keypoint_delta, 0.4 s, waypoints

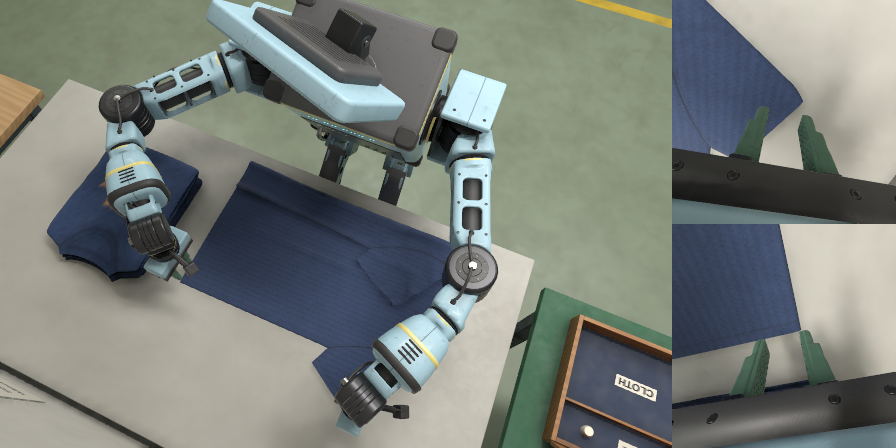R -376 1105 383, 1 100 -1, -41 -1 -91, 34. L 43 1106 64, -1 100 0, -41 -1 -91, 33. Base. Camera 1980, 0 91 41, 100 0 0

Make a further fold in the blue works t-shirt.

R495560504 L499559504500501500501501500 B500500500
